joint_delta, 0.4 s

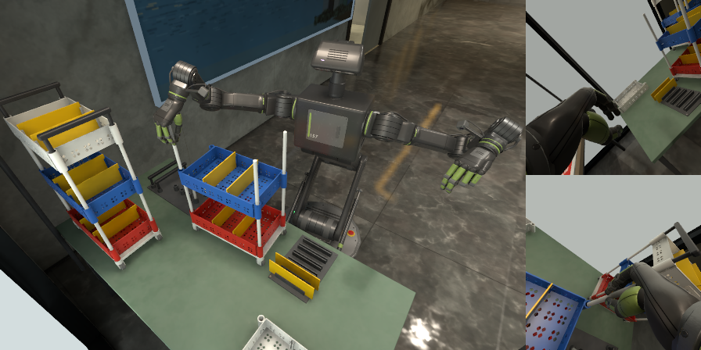R joints 103 56 -60 81 69 -99 26, 538 -395 471, 2 -3 -100, 99 -16 2, 3, tips 15 37 124, 24 53 125, 6 57 125, -10 43 56, -22 42 51. L joints 126 120 -81 117 118 -79 -22, 281 451 402, 35 -17 -92, -83 40 -39, 16, tips 15 -31 124, 24 -63 126, 6 -62 125, -10 -41 66, -21 -39 60. Torso joints 286. Base. Camera 1107 279 1002, -66 -38 -64, -48 88 -2

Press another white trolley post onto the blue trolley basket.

R485509501514501509507497t500509497i498497499m499494497r500500500l500500500 L500500500500500500500501t500501500i500499500m500499500r500500500l500500500 B500500500
